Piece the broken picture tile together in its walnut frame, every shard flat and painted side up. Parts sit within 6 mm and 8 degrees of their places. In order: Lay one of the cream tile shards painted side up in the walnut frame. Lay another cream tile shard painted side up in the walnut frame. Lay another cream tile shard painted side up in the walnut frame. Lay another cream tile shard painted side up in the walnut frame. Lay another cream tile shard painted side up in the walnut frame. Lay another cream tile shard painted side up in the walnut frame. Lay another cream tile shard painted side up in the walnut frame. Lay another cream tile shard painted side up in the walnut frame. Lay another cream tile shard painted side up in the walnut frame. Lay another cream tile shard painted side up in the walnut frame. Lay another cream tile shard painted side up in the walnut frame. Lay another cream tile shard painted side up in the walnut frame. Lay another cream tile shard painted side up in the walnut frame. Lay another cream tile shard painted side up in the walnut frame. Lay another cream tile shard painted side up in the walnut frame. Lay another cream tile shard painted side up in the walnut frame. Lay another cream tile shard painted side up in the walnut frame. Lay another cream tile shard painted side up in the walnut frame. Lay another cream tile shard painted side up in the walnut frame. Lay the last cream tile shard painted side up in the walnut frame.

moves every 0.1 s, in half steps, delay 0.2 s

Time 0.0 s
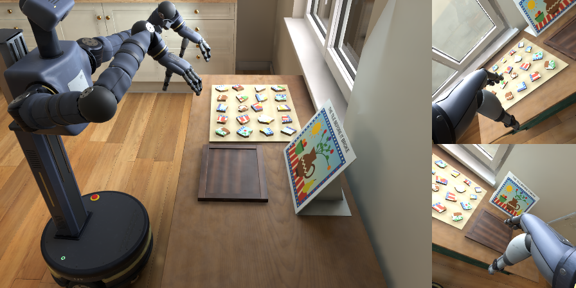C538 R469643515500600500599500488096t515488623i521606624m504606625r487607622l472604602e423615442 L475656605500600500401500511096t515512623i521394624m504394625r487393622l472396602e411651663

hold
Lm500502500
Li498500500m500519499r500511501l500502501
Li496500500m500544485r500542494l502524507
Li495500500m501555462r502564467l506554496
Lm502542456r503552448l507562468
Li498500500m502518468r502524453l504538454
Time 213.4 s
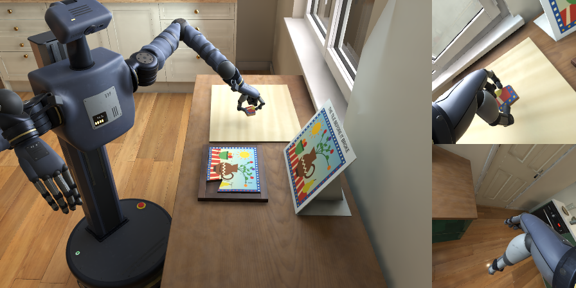C538 R408643394500600500576500435096t515488623i521606624m504606625r487607622l472604602e321635395 L535704571500600500400500490026t516482607i516426608m507455562r490458556l478459551e460633631

L448500369500512500500
L447500367500512500500
L447500367500512500500
L448500369501512501500
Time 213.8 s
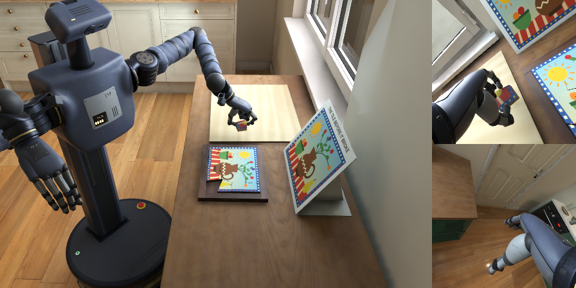C538 R408643394500600500576500435096t515488623i521606624m504606625r487607622l472604602e321635395 L523704542500600500400500499026t516482607i516426608m507455562r490458556l478459551e478640622

L448500369500512503500e594542375
L447500367499512501500
L447502367500514500500
L445508369500514500500
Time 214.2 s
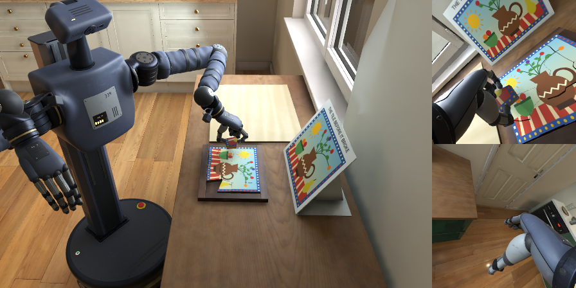C538 R409643394500600500576500435096t515488623i521606624m504606625r487607622l472604602e321635395 L512704514499600500400499508026t516482607i516426608m507455562r490458556l478459551e499651599

L450512376500512500500
L453516387500510500500e516526370
L460520406499508499500e503518391
L467520423497508500500e496516417
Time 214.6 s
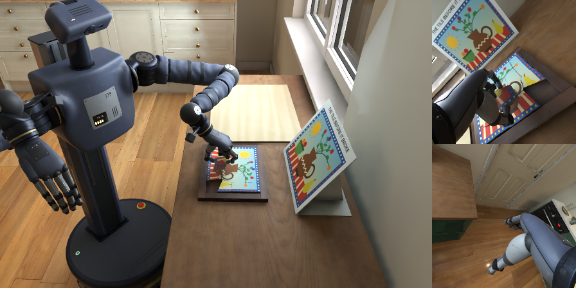C538 R408644394500600500576500435096t515488623i521606624m504606625r487607622l472604602e321635395 L501706486499600500401499517026t516482607i516426608m507455562r490458556l478459551e510659567

L475522446
L487520467
L495512485499502499500
hold
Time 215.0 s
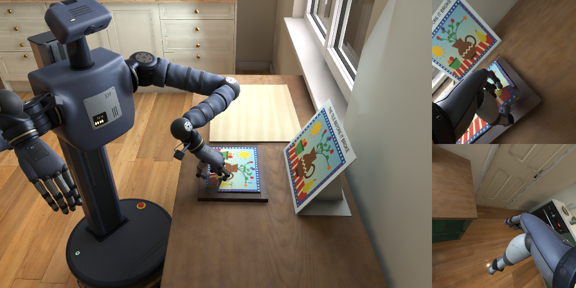C538 R408644394500600500576500435096t515488623i521606624m504606625r487607622l472604602e321635395 L495711471499600500402499521026t516482607i516426608m507455562r490458556l478459551e510663548

hold
hold
L500500500
L499504499499500501500
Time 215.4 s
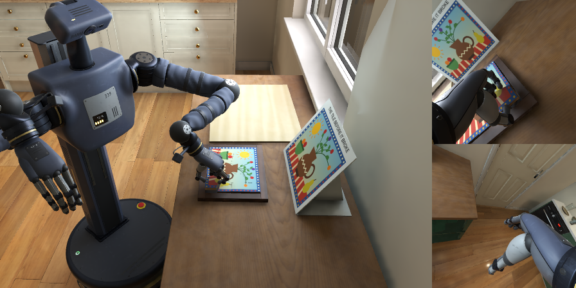C538 R408644394500600500576500435096t515488623i521606624m504606625r487607622l472604602e321635395 L494712470500600499402500522026t516482607i516426608m507455562r490458556l478459551e510664546

L499508499
L499510501499500501500
L500510503
L502508504
L503506503
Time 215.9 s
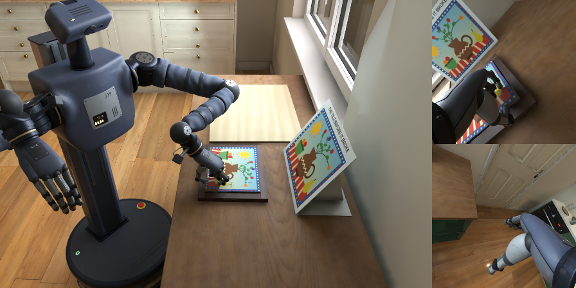C538 R408644394500600500576500435096t515488623i521606624m504606625r487607622l472604602e321635395 L494714470499600499402499522026t516482607i516426608m507455562r490458556l478459551e510665546

L503506503
L500508503
L500508503
L501506501
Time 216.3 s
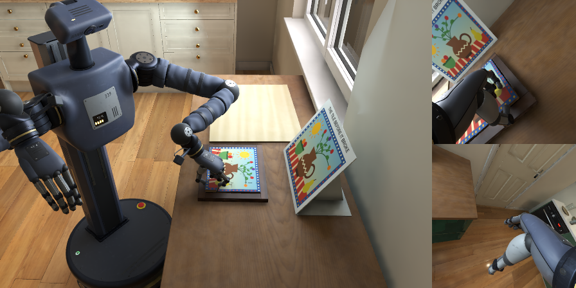C538 R408644394500600500576500435096t515488623i521606624m504606625r487607622l472604602e321635395 L495715470499600499402499522026t516482607i516426608m507455562r490458556l478459551e510665547

L501502501
hold
hold
Lt500494498i501506498
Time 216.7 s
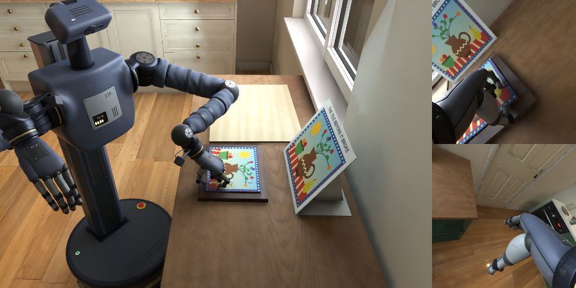C538 R408644394500600500576500435096t515488623i521606624m504606625r487607622l472604602e321635395 L495717471499600499402499522026t516482607i516426608m507455562r490458556l478459551e509666548

Lt500498499i500503499
Lt500501500i500499500
Lt499502500i500498500
Lt500502500
Lt500501500
hold
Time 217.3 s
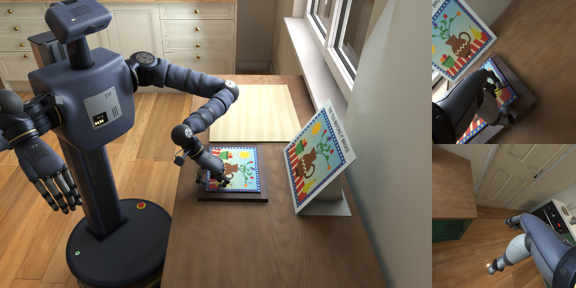C538 R408644394500600500576500435096t515488623i521606624m504606625r487607622l472604602e321635395 L495717471499600499402499522027t516483607i516426608m507455562r490458556l478459551e509666548

hold
L500484500
L501466501
L507460514500504500500i500499500m500501504r500500503l500501501
L516462530500510500500t499502502i499496502m500501506r500501504l500502505
